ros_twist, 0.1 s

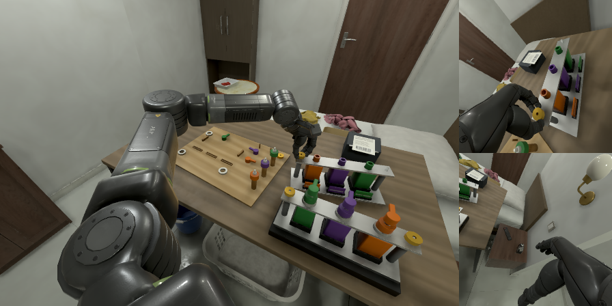R 364 -334 1191, 0 0 -100, 100 0 0, 96, tips 15 -12 123, 21 106 124, 4 106 125, -13 107 122, -28 104 102. L 557 352 972, 0 0 -100, -99 11 0, 21, tips 15 -29 124, 24 -65 126, 6 -64 124, -10 -40 60, -21 -39 55. Base. Head 54 37. Camera 62 71 1396, 44 64 -62, 81 -59 -3

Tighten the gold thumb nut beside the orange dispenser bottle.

right_twist: {linear: {x: 0.000, y: 0.000, z: 0.000}, angular: {x: 0.00, y: 0.00, z: 0.00}}
right_gripper: {position: 0.096}
right_thumb: {thumb_x: 0.000, thumb_y: 0.000, thumb_z: 0.000}
right_index: {index_x: 0.000, index_y: 0.000, index_z: 0.000}
right_middle: {middle_x: 0.000, middle_y: 0.000, middle_z: 0.000}
right_ring: {ring_x: 0.000, ring_y: 0.000, ring_z: 0.000}
right_little: {little_x: 0.000, little_y: 0.000, little_z: 0.000}
left_twist: {linear: {x: 0.000, y: 0.000, z: 0.000}, angular: {x: -0.08, y: 0.04, z: -1.42}}
left_gripper: {position: 0.018}
left_thumb: {thumb_x: -0.001, thumb_y: 0.019, thumb_z: 0.010}
left_index: {index_x: 0.010, index_y: -0.020, index_z: 0.010}
left_middle: {middle_x: 0.000, middle_y: 0.000, middle_z: 0.000}
left_ring: {ring_x: 0.001, ring_y: 0.001, ring_z: 0.016}
left_little: {little_x: -0.003, little_y: -0.002, little_z: 0.012}
cmd_vel: {linear: {x: 0.000, y: 0.000}, angular: {z: 0.00}}
head: {pan: 0.00, tilt: 0.00}
